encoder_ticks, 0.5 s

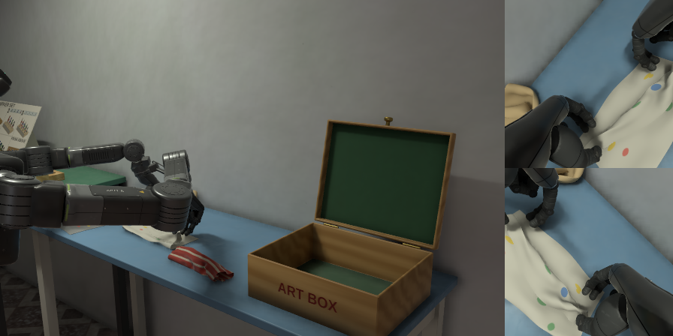R joints 88 28 -74 78 67 -85 44, 596 -124 35, -37 0 -93, 92 8 -37, 30, tips 15 25 124, 24 69 125, 6 70 125, -10 40 66, -22 40 58. L joints 90 16 -76 57 79 -75 18, 636 57 34, -37 0 -93, -85 41 34, 28, tips 15 -25 124, 24 -68 126, 6 -69 125, -10 -41 65, -21 -39 59. Torso joints 173. Base. Camera -427 -1273 615, 74 62 -25, 64 -77 -1
3044,2361,1206,2935,2815,1079,2544,30,15,25,124,24,69,125,6,70,125,-10,40,66,-22,40,58,3077,2226,1183,2697,2948,1192,2252,28,15,-25,124,24,-68,126,6,-69,125,-10,-41,65,-21,-39,59,173,0,0,2048

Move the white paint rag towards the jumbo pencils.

3050,2344,1208,2898,2815,1083,2525,42,15,18,124,24,75,125,6,75,125,-10,40,66,-21,39,60,3083,2202,1186,2653,2950,1192,2233,41,15,-19,124,24,-75,126,6,-76,125,-10,-41,66,-21,-39,60,173,0,0,2048
